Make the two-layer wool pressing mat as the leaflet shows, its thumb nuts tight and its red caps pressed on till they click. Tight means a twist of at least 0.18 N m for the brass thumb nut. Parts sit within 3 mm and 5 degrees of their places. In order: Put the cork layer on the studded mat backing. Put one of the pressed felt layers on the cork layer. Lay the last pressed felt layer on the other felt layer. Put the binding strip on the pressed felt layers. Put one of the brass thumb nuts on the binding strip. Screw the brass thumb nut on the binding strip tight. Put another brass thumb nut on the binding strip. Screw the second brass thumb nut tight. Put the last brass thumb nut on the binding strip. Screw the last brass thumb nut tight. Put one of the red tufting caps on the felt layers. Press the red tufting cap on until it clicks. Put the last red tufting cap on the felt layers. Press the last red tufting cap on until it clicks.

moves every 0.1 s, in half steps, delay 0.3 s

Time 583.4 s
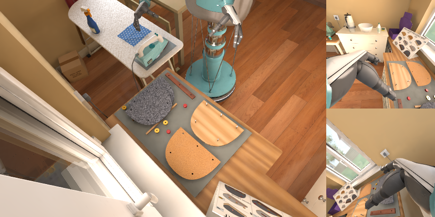C561 R459682484553512416415511448096t515488623i521606624m504606625e492686598 L550669426455574449415483551096t515512623i521394624m504394625e596598425

hold
Lm500502500
Li498500500m500519499
Li496500500m500544485
Li495500500m501554462
Lm502539457
Li498500500m502516470
Lm501504488
Lm500501494
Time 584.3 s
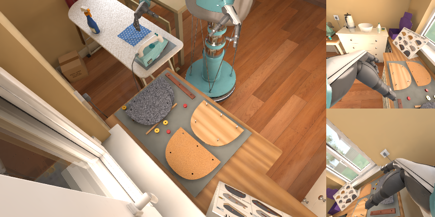C561 R459682484553512416415511448096t515488623i521606624m504606625e492686598 L550669426455574449415483551076t515512623i517395624m505448598e596598425

Lm500500496
Rm500498500 Lm500500497
Ri498500500m500481499
Ri496500500m500456485
Ri495500500m501446462
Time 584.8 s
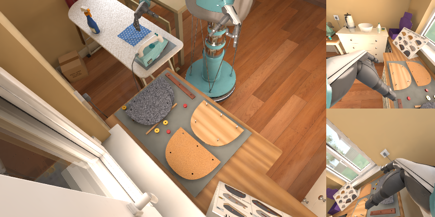C561 R459682484553512416415511448096t515488623i521606624m504606625e492686598 L550669426455574449415483551072t515512623i515394624m506456575e596598425

Rm502461457
Ri498500500m502484470
Rm501496488
Rm500499494
Rm500500496
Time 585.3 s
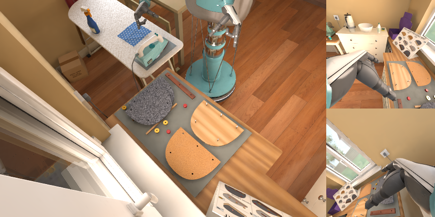C561 R459682484553512416415511448072t515488623i516604624m505545585e492686598 L550669426455574449415483551072t515512623i515394624m506456575e596598425

Rm500500497 L501502502
L501508506505498502500
L499516513513494505500
L500526524524490509500
L500538535534486513500
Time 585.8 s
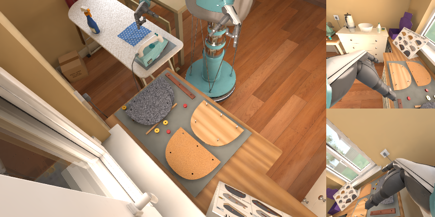C561 R459682484553512416415511448072t515488623i515606624m506544575e492686598 L550670426455574450415483551072t515512623i515394624m506456575e596598425

L501544546542480516500
L499546557550474519500e533554481
L496544570557468520500e536562482
L494538579564460521500e542564486
L493530587572452523500e552568488
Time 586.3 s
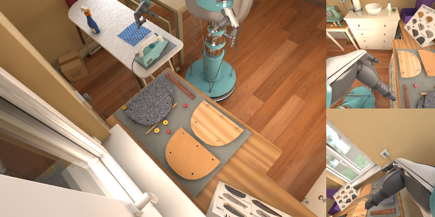C561 R459682484553512416415511448072t515488623i515606624m506544575e492686598 L550679436452581465413462531072t515512623i515394624m506456575e600604423

L487514587577446525500e563574494
L480498583583438524500e572574498
L476478572587430522500e578572509
L470462555590424519500e586576516
L466444531591418516500e590568525
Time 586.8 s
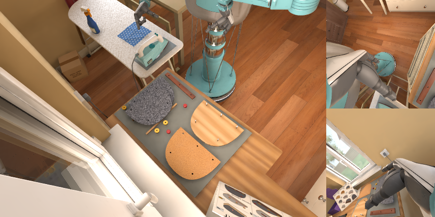C561 R459682484553512416415511448072t515488623i515606624m506544575e492687598 L547686459443582495424446464072t515512623i515394624m506456575e611622419

L462430504594412515500e587558533
L456416476601408514500e585552538
L448404447605406514500e573546540
L439398422604410517500e551540534
L436398406601418520500
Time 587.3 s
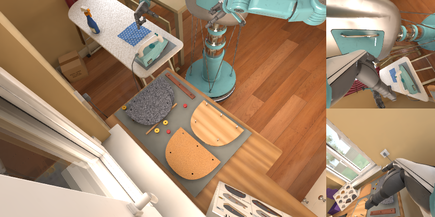C561 R459682484553512416415511448072t515488623i515606624m506544575e492686598 L538672468428569510485499401072t515512623i515394624m506456575e632639424

L437408394598426522500
L445424387595430521500
L455444380592434520500
L467466379591438516500
L477492381588444511500
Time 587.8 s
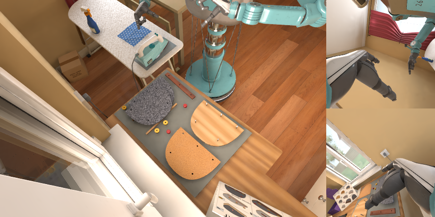C561 R459682484553512416415511448072t515488623i515606624m506544575e492686598 L521646446413549505542578453072t515512623i515394624m506456575e643649431

L487518388587448507500e471548513
L496540399585450504500e470552516
L504558415581454499500e472546517
L509570432575460495500e476540515
L514576448569464493500e479536516
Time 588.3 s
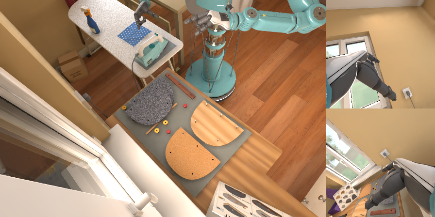C561 R459682484553512416415511448072t515488623i515606624m506544575e492686598 L515643414409541495535582545072t515512623i515394624m506456575e638659433

L516578462564468491500e481532515
L515574476555474491500e482526514
L514570487549478491500e484522514
L514560496542482490500e488518512
L512548501533486492500e489514509
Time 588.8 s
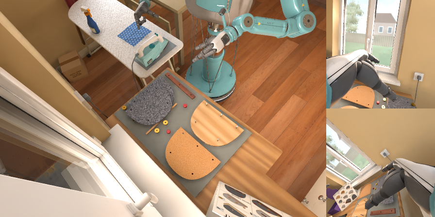C561 R459682484553512416415511448072t515488623i515606624m506544575e492686598 L518662399414550495515534593072t515512623i515394624m506456575e632669437

L510538502525490493500e492512506
L507526501518492496500
L504512500
L501504502
L500500500499500498500
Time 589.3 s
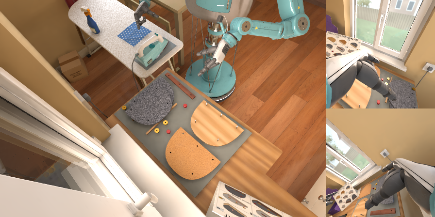C561 R459682484553512416415511448072t515488623i515606624m506544575e492686598 L522676399418557501503502600072t515512623i515394624m506456575e629674440

L500500500
hold
hold
B502503498
B507510495
B513519490
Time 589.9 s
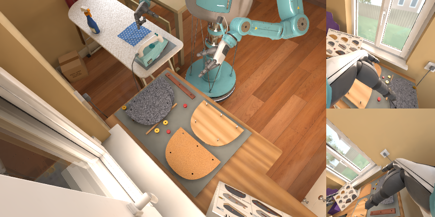C561 R459682484553512416415511448072t515488623i515606624m506544575e492686598 L522677399418557501502500600072t515512623i515394624m506456575e629674440

B520528485
B526536480
B530542477
B533547475
B536551473
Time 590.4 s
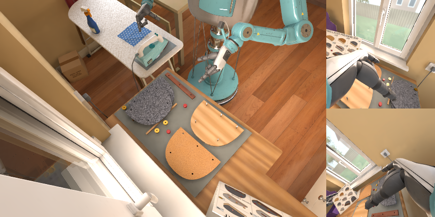C561 R462682477550512414413511452072t515488623i515606624m506544575e498686592 L522676390418558504505501600072t515512623i515394624m506456575e630674430

B538552471
B538552471
B537551472
B534548474
B531544476
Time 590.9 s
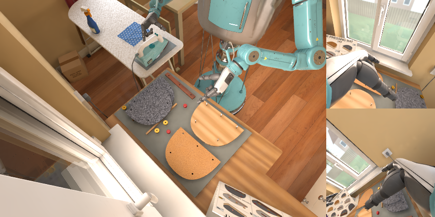C561 R469682457540512409409511461072t515488623i515606624m506544575e516686568 L519677364419557513516500599072t515512623i515394624m506456575e631674394

B527539479
B523532482
B517524487
B510515492
L500498504500500500500 B504506497
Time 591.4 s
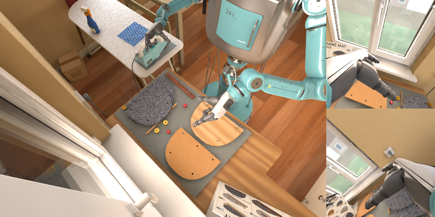C561 R473682438532512406405511470072t515488623i515606624m506544575e531686543 L515677340421557520525500597072t515512623i515394624m506456575e629674358

hold
hold
hold
hold
hold
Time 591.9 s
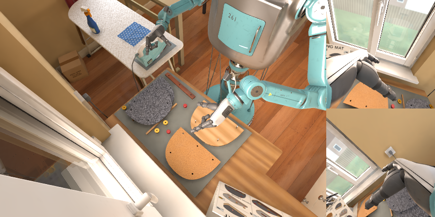C561 R474682434530512405405511471072t515488623i515606624m506544575e535686536 L513676336421557522527500596072t515512623i515394624m506456575e627674348

hold
hold
R500498500 L500504500
Re498508501 L500512500e500512500
Re495518502 L500520500e499522498
Re492526501 L500528500e498530496
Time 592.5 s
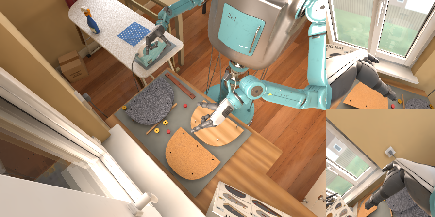C561 R474682434530512405405511471072t515488623i515606624m506544575e535686536 L514677336421557522527500596072t515512623i515394624m506456575e627674349

Re492530501 L499532498e498534496
Re489532500 L500536500e498538496
Re488534499 L500538500e498540495
Re487536499 L500538500e498542495
Re487536499 L500538500e498542495
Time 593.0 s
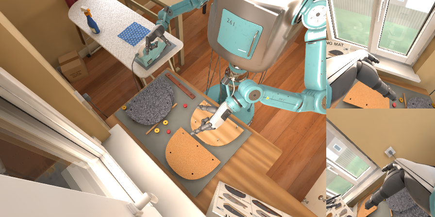C561 R474682434530512405405511472072t515488623i515606624m506544575e534691536 L513684335421557522527500596072t515512623i515394624m506456575e627680348

Re486534498 L500536500e498538495
Re488528497 L500530500e498532496
R500500500e490522498 L500524500e498526496
Re493516499 L500516500e499520498
R500502500 L500508500e499512498
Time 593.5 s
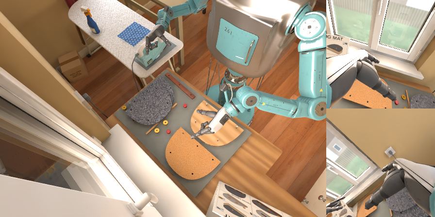C561 R474682434530512405405511472072t515488623i515606624m506544575e530700536 L514694335421558522527500596072t515512623i515394624m506456575e627691347

hold
hold
hold
R492506482505500502500
R480514461511500504500
R466522434519500509500
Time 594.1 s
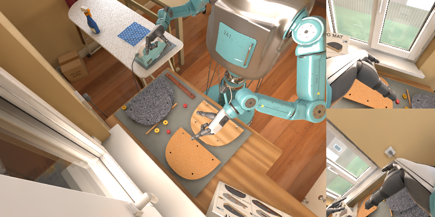C561 R474682434530512405405511471072t515488623i515606624m506544575e529704535 L514696335421557522527500596072t515512623i515394624m506456575e627695346

R458530416525498513500
R453532405531500515500
R452532403533500516500
R454530407535502519500
R460526415533504520500
